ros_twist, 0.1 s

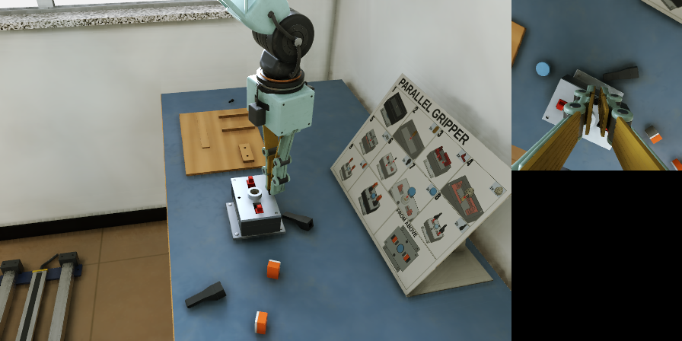R 828 227 99, 0 1 -100, 34 -94 -1, 7. Camera 628 -513 710, 16 78 -60, 98 -20 1

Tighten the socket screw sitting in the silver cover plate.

twist: {linear: {x: 0.003, y: -0.017, z: -0.001}, angular: {x: 0.03, y: 0.01, z: -1.62}}
gripper: {position: 0.000}
